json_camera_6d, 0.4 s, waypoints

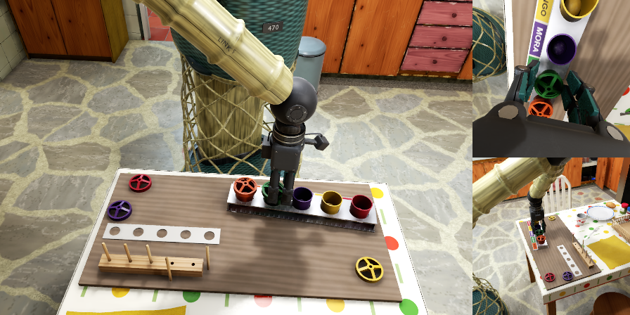R 99 66 841, -2 73 68, -16 67 -73, 52. Camera 1401, 2 -73 -68
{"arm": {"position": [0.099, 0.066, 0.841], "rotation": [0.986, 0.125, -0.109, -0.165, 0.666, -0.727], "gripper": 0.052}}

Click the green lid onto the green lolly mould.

{"arm": {"position": [0.099, 0.068, 0.842], "rotation": [0.986, 0.119, -0.115, -0.165, 0.668, -0.726], "gripper": 0.063}}
